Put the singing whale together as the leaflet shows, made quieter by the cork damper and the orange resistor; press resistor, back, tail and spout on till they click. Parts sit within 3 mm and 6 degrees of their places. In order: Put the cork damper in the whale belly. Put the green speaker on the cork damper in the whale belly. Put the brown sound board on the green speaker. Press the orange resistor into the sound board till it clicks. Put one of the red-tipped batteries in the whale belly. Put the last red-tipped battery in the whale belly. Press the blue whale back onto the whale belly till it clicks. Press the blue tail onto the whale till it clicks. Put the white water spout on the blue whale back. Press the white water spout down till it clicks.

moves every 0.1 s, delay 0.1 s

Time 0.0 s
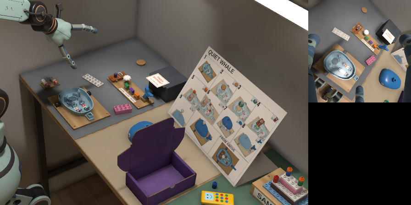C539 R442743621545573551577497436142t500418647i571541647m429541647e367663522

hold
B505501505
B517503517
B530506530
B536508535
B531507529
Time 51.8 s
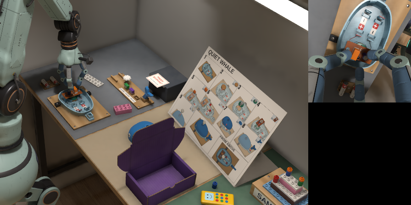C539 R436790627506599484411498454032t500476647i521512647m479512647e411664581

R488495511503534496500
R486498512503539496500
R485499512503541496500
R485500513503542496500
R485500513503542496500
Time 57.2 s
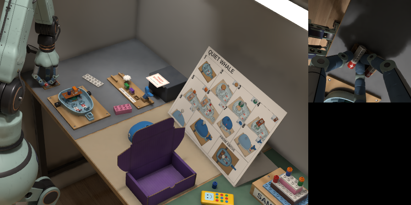C539 R408806648494600496581507558010t500479647i507506648m493505648e410671600

Rt500521489i477485480m524485480
Rt500521489i476484480m525484479
hold
R499497500i477485481m524485480
R499493500
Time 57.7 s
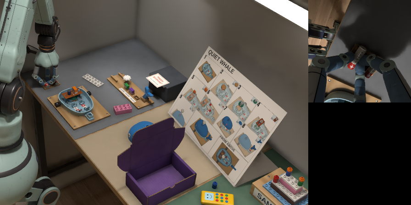C539 R408806648494600496581507558005t500481646i505504645m494504646e410671601

R499490500
R501487499
R504478493
R508470485
R515473473
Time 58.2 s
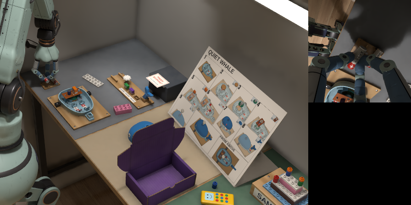C539 R409797646494600496581507558005t500481646i505504645m494504646e409668594

R522481463
R527489459
R531496459
R534499461499501499500
R536501464
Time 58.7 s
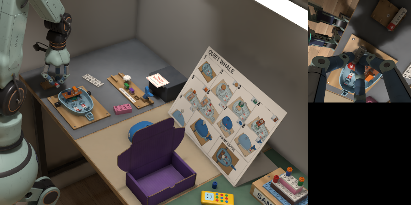C539 R424789626494600497581507558005t500481646i505504645m494504646e407662575

R538503466
R538506470
R528513479
R517518488
R508513495
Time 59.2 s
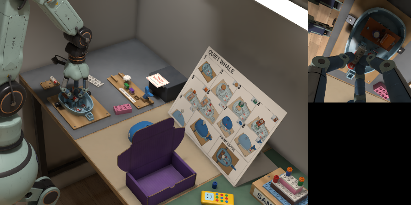C539 R442794612494600496582507557005t500481646i505504645m494504646e409661573

hold
R500500499500501500500
hold
hold
R501508501499499499500
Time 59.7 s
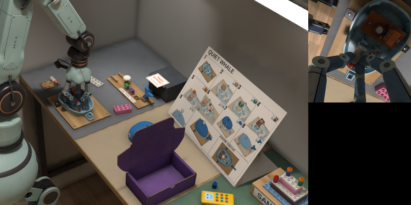C539 R443796611494600496582507557005t500481646i505504645m494504646e411662575

R502515501498499499500
R502516501498499499500
R501512501
R500509500
R500506500
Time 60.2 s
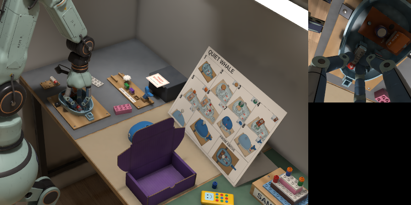C539 R444802611496600494581507558005t500481646i505504645m494504646e416665580

R500506500
R500508500
R500508500
R500508500
hold
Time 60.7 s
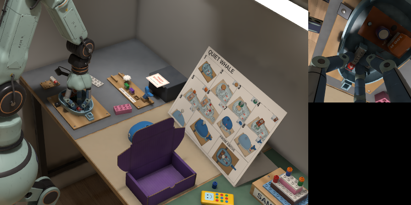C539 R444804611496600494581507558005t500481646i505504645m495504645e417666582

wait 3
R500508500
R500510500
hold
hold
R500505500i478486482m523486481
R500501500t500515493i486491488m515491488
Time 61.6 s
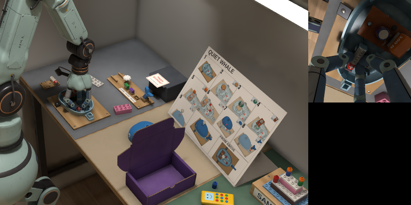C539 R444804611495600494581507558005t500480645i505504645m495504645e418666582

R500501500t500504498i503501497m498501497
R500500500t500497501i515507501m486508501
R500492500t500495501i515508502m485508502
R500484501t500495501i514507503m486507503
R498478503501497500500t500497501m492504502
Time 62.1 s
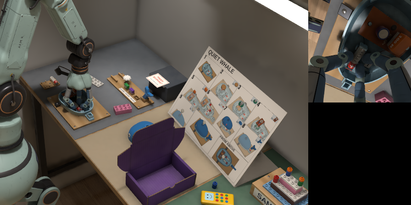C539 R444803611495600494581507558020t500478646i514508645m486508645e416665580

R495476506501493500500t500499500i503501501
R492479510501484500500t500501500m499500500
R490483514501475501500
R488487517502467501500m501500500
R487491518503462501500
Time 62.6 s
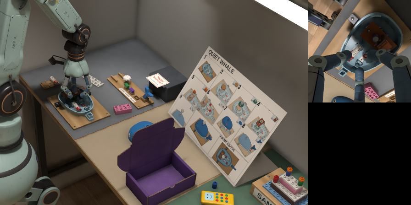C539 R441791616497600495565506576033t500476647i521512647m479512647e409662573

R487494519502460501500
R487496520502459500500
R486498520502459500500
R485499520502459500500
R485500520502458500500
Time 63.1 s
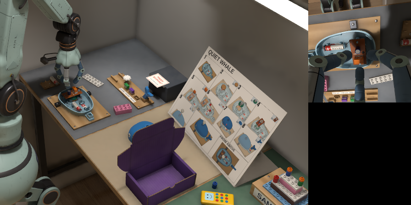C539 R433788626499600497495503600032t500476647i521512647m480512647e407661573

R486500520502459500500
R486500521501459500500
R486500520501460499500
R486500520501459499500
R486500520501459499500
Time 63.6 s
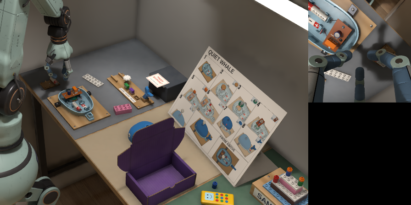C539 R424788637502600499425502566032t500476647i521512647m480512647e408662578

R486501520501460499500
R486503520500459498500
R487506519500459498500
R489510517500460498500
R492512512500462498500
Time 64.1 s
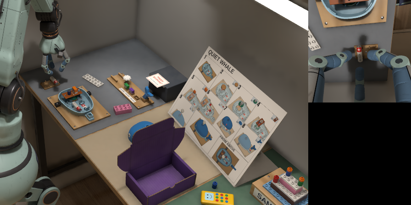C539 R416789648504600502400504493032t500476647i521512647m480512647e408664585

R494513507500467498500
R497512504500476499500
R499509502500485499500
R500505500
R500502500500499500500
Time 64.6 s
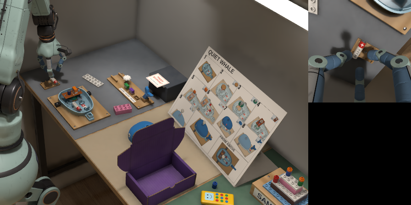C539 R413795652506600504418507443032t500476647i521512647m480512647e408667592

R500500500
R500500500500500500500
R500501500
R500507500500501500500
R500513500
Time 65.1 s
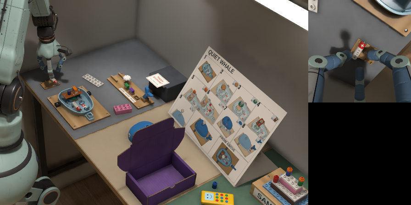C539 R413796652506600504419507442032t500476647i521512647m480512647e408667592

R500517500500501500500
R500517500
R500514500
R500509500
R500505500
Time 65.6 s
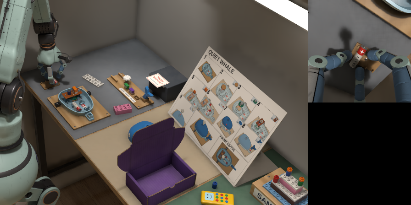C539 R413804652506600504418507443032t500476647i521512647m480512647e409670599

R500503499
hold
hold
hold
Rt500505500i496498500m504497500
hold
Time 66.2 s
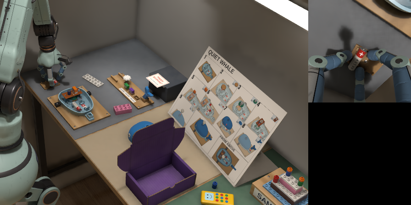C539 R413806652506600504418507443032t500476647i521512647m480512647e409670600

Rt500505500i495498500m504497500
Rt500505500i501500500m505497500
Rt500505500m505496500
Rt500500499m505496500
Rt500499500m506495499
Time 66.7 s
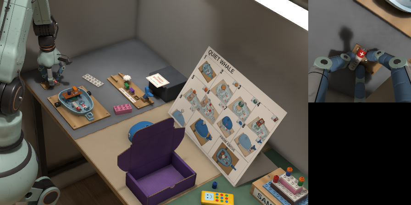C539 R413806652506600504418507443023t500483647i519511647m484511648e409670600

Rm507495499
Rm507494498
Rm507494499
Rm506494499
R500501501m504495500
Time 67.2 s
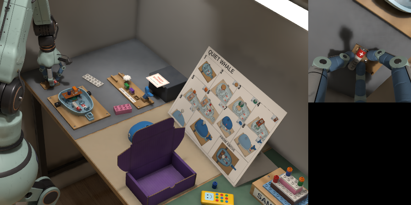C539 R413806652505600504418507443019t500481647i520511647m492507647e409670600

Rt500505498i495497498m505495497
Rt500514493i484491492m514489489
Rt500521489i476486486m522484481
Rt500523488i477485485m522483480
R500498500i483489488
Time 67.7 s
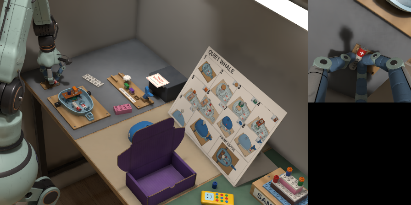C539 R413806652506600504418507443007t500484646i510507643m499506644e409671600

R500495500
R500491500t500520489
R500489499m519483482
R501485498500501500500
R503480497500502500500
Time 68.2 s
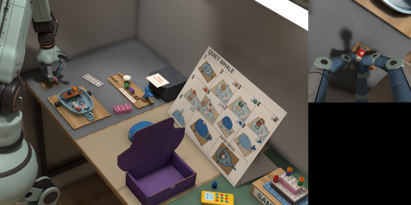C539 R413802652506600504418507443007t500485646i510507643m499507644e409669597

R505478494500508501500
R508479491500518502500
R512482488501527502500
R515485485501535502500
R516488483500540502500
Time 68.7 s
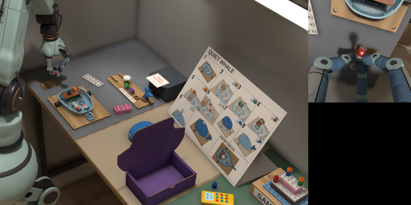C539 R418790647504600504404505472007t500485646i510507643m499507644e408664586

R517491482500542503500
R517494482500541502500
R517496482500541502500
R517498481499541502500
R518499481499542502500
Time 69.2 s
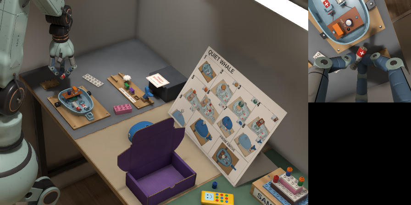C539 R427786637501600502413500550007t500485646i510507643m499507644e408662577

R518500482499542501500
R518500482499541501500
R518500481498541501500
R518500481498541501500
R518501481498542501500
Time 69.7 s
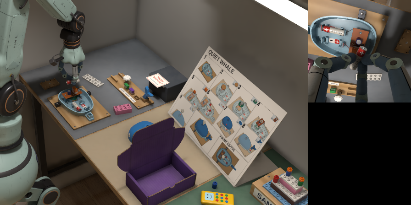C539 R438786627499600499476500597007t500485646i510507643m499507644e408661574

R518502482498542501500
R517505483497541501500
R516509484497541500500
R513512486497540500500
R509514490497537500500
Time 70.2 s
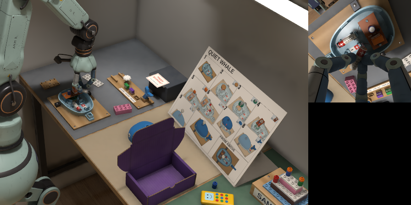C539 R448789618496600497552505585007t500485646i510507643m499507644e410662574

R505514495497530500500
R502512498498520500500
R501508499499510499500
R500504500500504499500
hold
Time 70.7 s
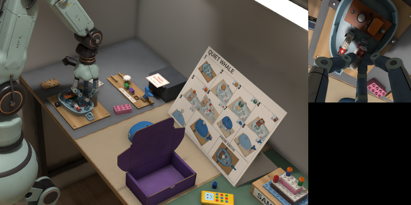C539 R450796616494600496582507557007t500485646i510507643m499507644e415664579

hold
hold
R501508498498503499500
R501515497497507499500
R500515498498505499500
R500512499499502499500
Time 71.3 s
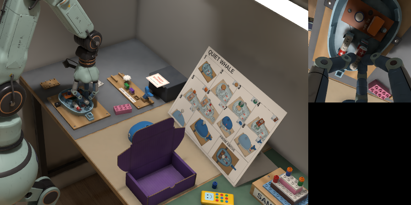C539 R450799615495600494585507552007t500485646i510507643m499507644e417665581

R500509500
R501506500
R501506500
R500507500
R500508500
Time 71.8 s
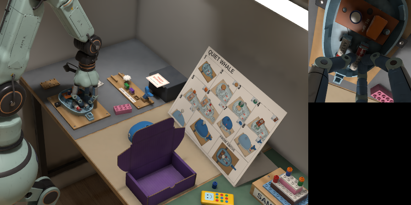C539 R450803615496600493586507551007t500485646i510507643m500507644e420667584

R500509500
hold
hold
R501505500t500515493i487492492m515487488
R501502500t500505498i496497498m505495497
R501500500t500499500i501501500m499500500
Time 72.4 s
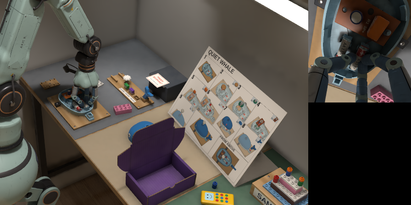C539 R450804615496600494586506551007t500485646i510507643m500507644e420667584

R501497500t500497500i503502500m497501500
R500490500t500495500i504503500m495502500
R501480499t500489500i510506502m483507501
R507468495t500493501i508504503m483506502
R515460489i506503503m485504502
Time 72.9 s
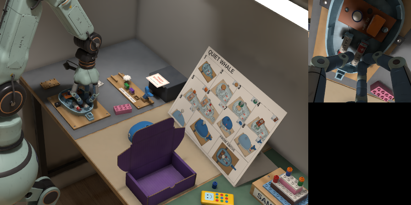C539 R450799615496600493586507551018t500478646i515510643m494509645e417665581

R525465482501499500500i503501502
R534473476m496500500
R540483472501499499500i501500500
R542491471i501500500
R543496470501499499500m499500500
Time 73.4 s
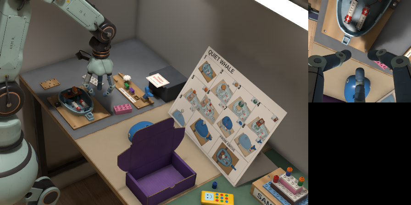C539 R466782604496600496585505552034t500474647i521513647m479513646e411662572

R543499470501499498500
R544500469501499498500
R544500469501499498500
R544501470501499498500
R541501471501499498500
